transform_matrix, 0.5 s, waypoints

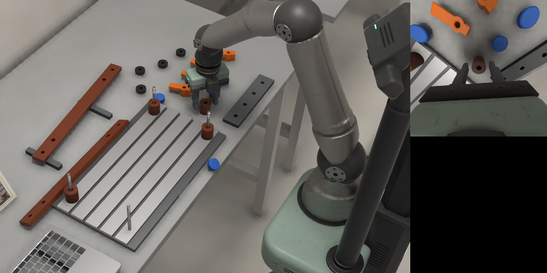R 468 -86 23, 0 0 -100, -58 -81 0, 48. Base. Camera -190 1128 1349, 32 -60 -73, -85 -52 5
matrix: 0.811 -0.585 -0.001 0.468 -0.585 -0.811 0.001 -0.086 -0.001 0.000 -1.000 0.023; gripper: 0.048
base: 0.000 0.000 0.000

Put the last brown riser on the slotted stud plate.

matrix: 0.811 -0.585 -0.001 0.468 -0.585 -0.811 0.001 -0.086 -0.001 0.000 -1.000 0.016; gripper: 0.026
